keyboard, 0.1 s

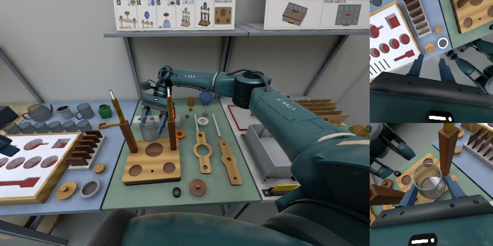R -130 364 374, -31 68 -66, -90 0 43, 69. L -400 244 194, 11 98 16, 85 0 -53, 40. Base. Head -23 42. Camera 1271, 0 67 74, 100 0 0

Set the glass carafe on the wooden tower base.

R> d2 f6 s8 q4 x10
